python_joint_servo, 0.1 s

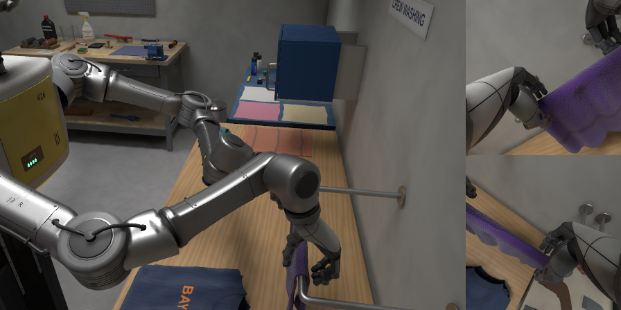R joints 70 32 -49 68 57 -87 42, 797 -164 1163, -31 0 -95, 95 1 -31, 48, tips 13 19 134, 25 83 136, 7 82 135, -12 83 131. L joints 64 32 -70 93 7 -72 84, 791 36 1163, 44 1 -90, -90 -1 -44, 48, tips 13 -19 134, 25 -83 135, 7 -82 135, -11 -83 132. Torso joints 906. Base. Camera 730 -718 1749, -13 85 -51, 99 15 1
right.servo_j([1.226, 0.554, -0.864, 1.192, 0.993, -1.519, 0.739])
right.gripper.move(0.048)
right.move_thumb(0.013, 0.019, 0.134)
right.move_index(0.025, 0.083, 0.136)
right.move_middle(0.007, 0.082, 0.135)
right.move_ring(-0.012, 0.083, 0.131)
left.servo_j([1.112, 0.550, -1.219, 1.615, 0.127, -1.263, 1.474])
left.gripper.move(0.048)
left.move_thumb(0.013, -0.019, 0.134)
left.move_index(0.025, -0.083, 0.135)
left.move_middle(0.007, -0.082, 0.135)
left.move_ring(-0.011, -0.083, 0.132)
torso.move(0.906)
base.move(0.000, 0.000, 0.000)

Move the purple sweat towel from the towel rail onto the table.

right.servo_j([1.227, 0.554, -0.863, 1.193, 0.994, -1.520, 0.740])
right.move_thumb(0.013, 0.018, 0.133)
left.move_thumb(0.014, -0.019, 0.134)
left.move_middle(0.007, -0.083, 0.135)
